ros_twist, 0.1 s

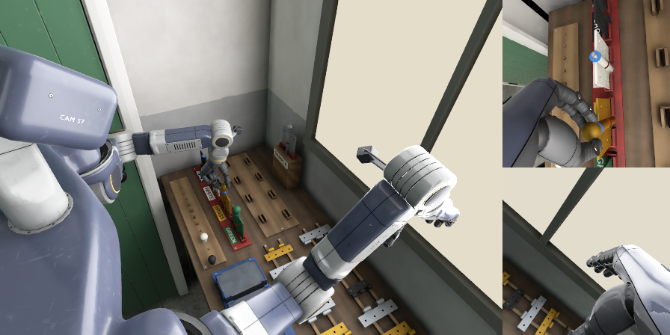R 581 -198 1259, 0 0 -100, 100 0 0, 96, tips 15 -12 123, 21 106 124, 4 106 125, -13 107 122, -28 104 102. L 455 357 992, 17 -37 -91, 37 -83 41, 19, tips 16 -28 124, 24 -61 126, 6 -62 125, -10 -43 56, -22 -42 51. Base. Camera 111 -338 1749, 42 63 -66, 83 -55 0

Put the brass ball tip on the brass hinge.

right_twist: {linear: {x: 0.000, y: 0.000, z: 0.000}, angular: {x: 0.00, y: 0.00, z: 0.00}}
right_gripper: {position: 0.096}
right_thumb: {thumb_x: 0.000, thumb_y: 0.000, thumb_z: 0.000}
right_index: {index_x: 0.000, index_y: 0.000, index_z: 0.000}
right_middle: {middle_x: 0.000, middle_y: 0.000, middle_z: 0.000}
right_ring: {ring_x: 0.000, ring_y: 0.000, ring_z: 0.000}
right_little: {little_x: 0.000, little_y: 0.000, little_z: 0.000}
left_twist: {linear: {x: 0.004, y: -0.002, z: 0.005}, angular: {x: -0.01, y: -0.01, z: -1.23}}
left_gripper: {position: 0.004}
left_thumb: {thumb_x: 0.000, thumb_y: 0.000, thumb_z: 0.000}
left_index: {index_x: 0.000, index_y: 0.000, index_z: 0.000}
left_middle: {middle_x: 0.000, middle_y: 0.000, middle_z: 0.000}
left_ring: {ring_x: 0.000, ring_y: 0.000, ring_z: 0.000}
left_little: {little_x: 0.000, little_y: 0.000, little_z: 0.000}
cmd_vel: {linear: {x: 0.000, y: 0.000}, angular: {z: 0.00}}
